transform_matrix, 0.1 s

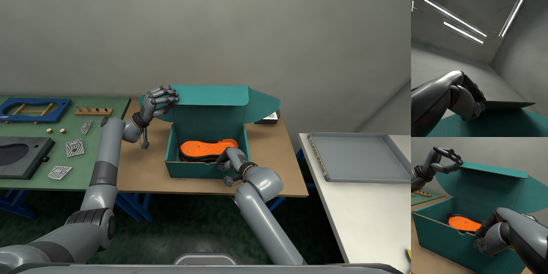R 448 -52 137, 20 47 -86, 98 -2 21, 0, tips 17 37 123, 24 51 125, 6 51 124, -13 50 120. L 614 109 302, 43 -90 2, 5 0 -100, 0, tips 16 -37 123, 24 -49 124, 6 -55 126, -14 -61 124. Base. Head 0 52. Camera 124 0 710, 62 0 -79, 0 -100 0
right matrix: -0.081 0.977 0.195 0.448 0.882 -0.021 0.470 -0.052 0.464 0.211 -0.861 0.137; gripper: 0.000; thumb: 0.017 0.037 0.123; index: 0.024 0.051 0.125; middle: 0.006 0.051 0.124; ring: -0.013 0.050 0.120
left matrix: -0.903 0.047 0.427 0.614 -0.427 0.004 -0.904 0.109 -0.044 -0.999 0.016 0.302; gripper: 0.000; thumb: 0.016 -0.037 0.123; index: 0.024 -0.049 0.124; middle: 0.006 -0.055 0.126; ring: -0.014 -0.061 0.124
base: 0.000 0.000 0.000
head: 0.002 0.906

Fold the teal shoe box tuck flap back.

right matrix: -0.080 0.977 0.197 0.449 0.883 -0.022 0.469 -0.052 0.462 0.211 -0.861 0.137; thumb: 0.021 0.066 0.110; index: 0.022 0.031 0.116; middle: 0.006 0.045 0.120; ring: -0.013 0.045 0.118
left matrix: -0.904 -0.136 0.406 0.595 -0.411 0.013 -0.911 0.109 0.118 -0.991 -0.068 0.311; thumb: 0.020 -0.063 0.110; index: 0.023 -0.036 0.117; middle: 0.006 -0.043 0.120; ring: -0.013 -0.048 0.119
base: 0.000 0.000 0.001
